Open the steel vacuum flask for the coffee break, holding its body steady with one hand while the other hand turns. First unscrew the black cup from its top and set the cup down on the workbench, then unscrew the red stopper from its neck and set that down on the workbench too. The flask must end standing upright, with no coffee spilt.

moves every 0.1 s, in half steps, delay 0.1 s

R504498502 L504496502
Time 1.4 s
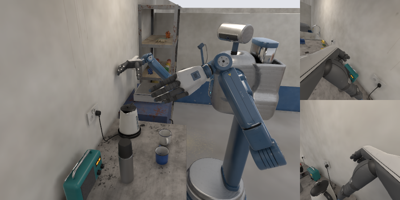C525 R457619618483560422406465494136t521485675i530648677m506649678r482650673l460647646e574669691 L515578455428556542555508583136t521515675i530352677m506351678r482350673l460353646e626635405

R504494502 L504492502
R502484502e498484496 L504482502e500482500
R502468502e498468496 L502468504e500468500
R504452502e498454498 L504452504e500454500
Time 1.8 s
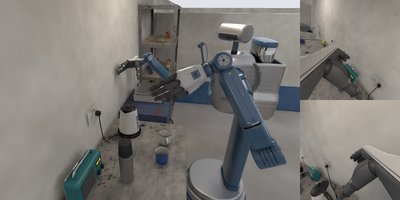C525 R457615618483560422406465494136t521485675i530648677m506649678r482650673l460647646e574666691 L514574455428556542555508583136t521515675i530352677m506351678r482350673l460353646e626632405

R504444504e494448498 L504444504e496446496
R504440504e492446499 L504440502e494442496
R502448502e494450498 L502446502e496448498
R502452500e496452496 L504450502e498450498
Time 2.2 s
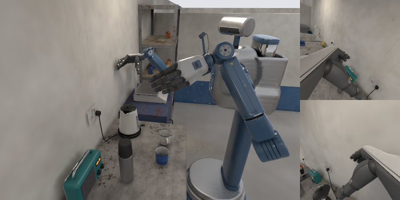C525 R457604618483560422406466493136t521485675i530648677m506649678r482650673l460647646e574656691 L515563455428556542555508583136t521515675i530352677m506351678r482350673l460353646e625622405

R502454502e498454496 L504454502e500452500
R504450504e498454496 L504452502e500452500
R504454504e498454498 L504454504e502454500
R504452502e498454498 L504452504e500452500
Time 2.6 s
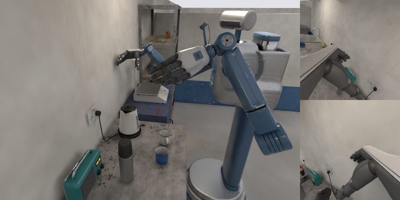C525 R457595618483560422406465493136t521485675i530648677m506649678r482650673l460647646e574646691 L515554455428556542555508583136t521515675i530352677m506351678r482350673l460353646e625612405

R502452502e498454496 L504452504e500452500
R502454502e498454496 L502454502e502454500
R504464502e502460496 L504464502e506462502
R504480502e504474496 L504478502e506476502
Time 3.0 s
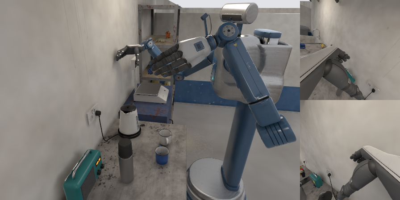C525 R457587618483560422406465493136t521484675i530648677m506649678r482650673l460647646e574638691 L515546455428556542555508583136t521515675i530352677m506351678r482350673l460353646e626604405

hold
hold
hold
hold
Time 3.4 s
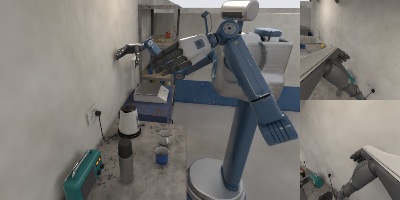C525 R457587618483560422406465493136t521484675i530648677m506649678r482650673l460647646e574636691 L515546455428556542555508583136t521515675i530352677m506351678r482350673l460353646e626603405

hold
L487506481502504494500t500499500i500501500m500501500r500502500l500501501
L465520458503510488500t500493502i500503501m500502500r500504500l500502501
L445538438507514481500t500499500m500501500r500501500l500501500
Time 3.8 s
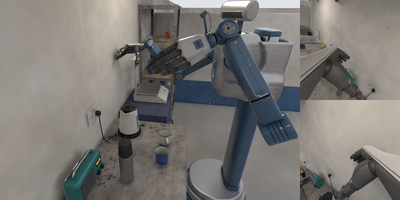C525 R458587619483560422406465494136t521484675i530648677m506649678r482650673l460647646e574636691 L510549450434559546559503581136t522512676i530353678m506352678r482353673l460355647e626603405

L439550428508516479500t500498501i500503501m500504500r500503500l500502501
L436558426508520479500t500494501i500504501m500502500r500503500l500502501e500488496
L439564430509522481500t500482504i500508502m500504501r500505500l500504502e498488496
L441572436511522483500t500497500i500501500m500502500r500502500l500499500e498490496
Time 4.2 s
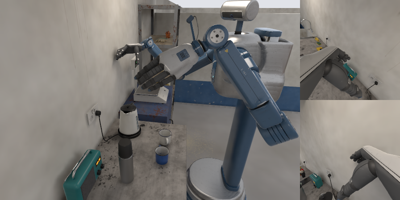C525 R457587618483560422406465493136t521484675i530648677m506649678r482650673l460647646e574637691 L499560438449564557569490572126t522505678i530359679m506355678r482356673l460357648e626602405

L444576442511522487500t500502499i500502499m500505500r500504500l500500501e492494499
L446584448511524491500t500505498r500504500l500503502e492492499
L448588452512526493500t500499499i500502499m500505500r500505500l501506503e488488497
L453596455514526495500t500498500m500501500l500503501
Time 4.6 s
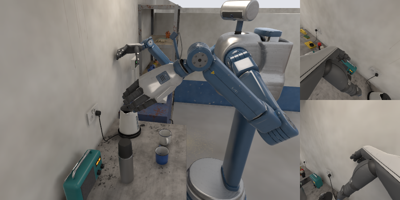C525 R457587618483560422406465494136t521484675i530648677m506649678r482650673l460647646e575636691 L488577427467562571580478556123t522505677i530361678m506360678r482361673l460360650e624600404

L455598461514526499500t500485502i500508501m500504500r500504500l500504502
L457602467514524503500t500499500i500502500m500501500r500502500l500499500
L460602473514524505500t500499499i500503500m500504500r500504500l501500500
L464606477515522507500t500502499i500502500m500505500l500502501e466488501
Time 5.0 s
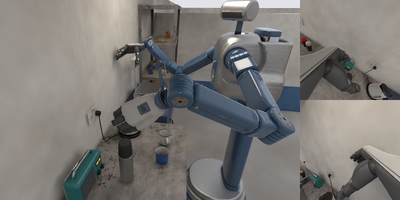C525 R457587618483560422406465493136t521484675i530648677m506649678r482650673l460647646e574637691 L478600420485553584591473533113t522500677i530366678m506364678r482366672l461363651e619599405

L469606482515520509500i500504500r500505500l500505502e462492503
L475598488513516509500t500497500i500504500m500505500e460496505
L479584493511514509500t500487501i500505501m500503500l500502501e460496507
L484576497509512509500t499500500i500500499m500501500l500498499e458488505
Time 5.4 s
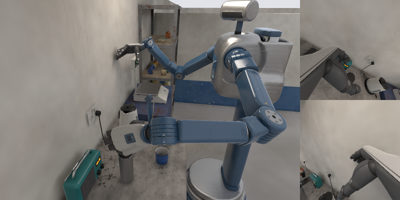C525 R457587618483560422406465493136t521484675i530648677m506649678r482650673l460647646e574636691 L473619418495544590596476517100t522492678i530372679m506370678r482370672l461367653e611598405

L488572497507510510500t500501500i500500499m500501500l500501500e461498509
L490566497507508510500t500493500i500505500m500504500e457520517
L492564501507508510500t500501499i500500501m500501500e452544526
L492572505509508511500i500499500e443564536
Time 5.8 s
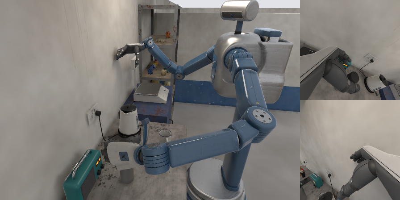C525 R457587618483560422406465493136t521484675i530648677m506649678r482650673l460647646e574637691 L471631418498539592598481510095t522490677i530374679m506372678r482370672l462373655e603601408

L491588509509510515500e432578551
L489600513511510517500e422580562
R502498502 L491608517511510519500
L495602520509508519500
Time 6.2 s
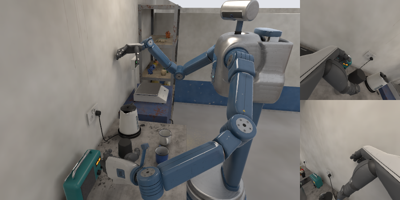C525 R457587618483560422406465494136t521484675i530648677m506649678r482650673l460647646e574637691 L468650419501532595600492502103t521496676i530371678m506371678r482370672l462374655e590616419

R504496502 L498592522507506518500
L501570520503502514500
L505550516501502510500
L507528510500500506500
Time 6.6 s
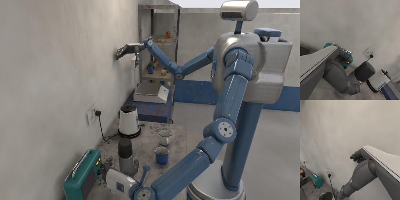C525 R457587618483560422406465494136t521484675i530648677m506649678r482650673l460647646e575637691 L467667422500527596600504499103t521496676i530371678m506371678r482370672l462374655e579623428

R504496502 L507510508500500504500
hold
hold
hold
hold
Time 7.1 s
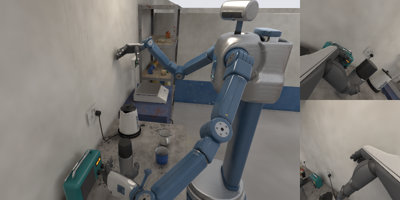C525 R457586618483560422406465493136t521484675i530648677m506649678r482650673l460647646e574636691 L467668423500527596600505499103t521496676i530371678m506371678r482370672l462374655e578624430

R504498504
L506494504
L508492505
L511490507
hold
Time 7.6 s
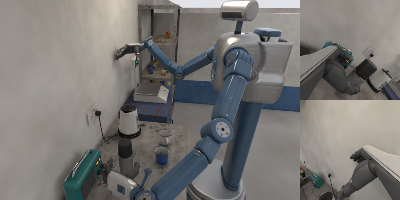C525 R457587618483560422406465493136t521484675i530648677m506649678r482650673l460647646e575637691 L468668423500528596600504499103t521496676i530371678m506371678r482370672l462374655e580624429

L506494504500500500500
R502498502
hold
L503498510502500500500
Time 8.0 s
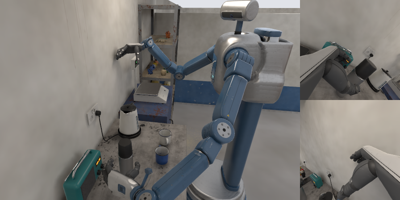C525 R457587618483560422406465493136t521484675i530648677m506649678r482650673l460647646e574636691 L468668423500528596600504499103t521496676i530371678m506371678r482370672l462374655e580624429

L500508526506500500500
L497518546512500501500
L501524562516500501500
L503520564518500501500
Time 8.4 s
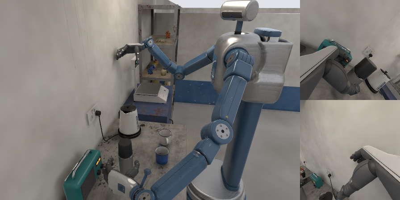C525 R457587618483560422406465493136t521485675i530648677m506649678r482650673l460647646e574636691 L467672432501519598600505499103t521496676i530371678m506371678r482370672l462374655e580629432

L505520564516500499500
L504516560514500499500e510532521
L506514556512500499500e509528519
L504512552510498501500e507528520
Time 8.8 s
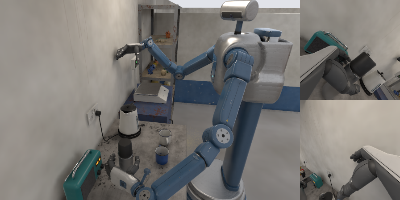C525 R457587618483560422406465493136t521484675i530648677m506649678r482650673l460647646e574637691 L467675442501511599600504499103t521496676i530371678m506371678r482370672l462374655e585637436

L504510548510498501500
L503508546508500499500t500497500i500503500m500502500r500502500l499500500
L503508546508500499500t500494500i500506500m500505500r500505500l499503500
L503506544506500502500t500494500r500505500l499502500
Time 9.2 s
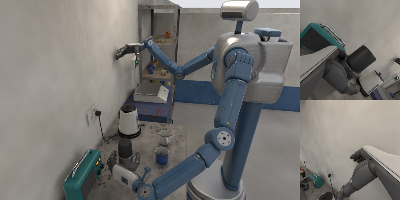C525 R457587618483560422406465493136t521484675i530648677m506649678r482650673l460647646e574636691 L467677453501504600600504499095t521492676i530376678m506374678r483373672l462379657e588643439

L505506540506500502500t500494500i500506500m500505500r500505500l499499499
L505504534506500500500t500495500i500506500m500505500r500505500l499495498
L504502522t500495500i500505500m500505500r500505500l499491498
Lt500495500i500505500m500505500r500505500
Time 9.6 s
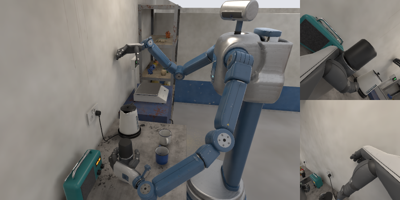C525 R457587618483560422406465493136t521484675i530648677m506649678r482650673l460647646e574636691 L467679458501501600600505499083t521486676i530382678m506380678r483379672l462377656e590646442

Lt500495500i500505500m500505500r500505500
Lt500501500i500505500m500505500r500505500
Li500505500m500505500r500505500
Li500505500m500505500r500505500
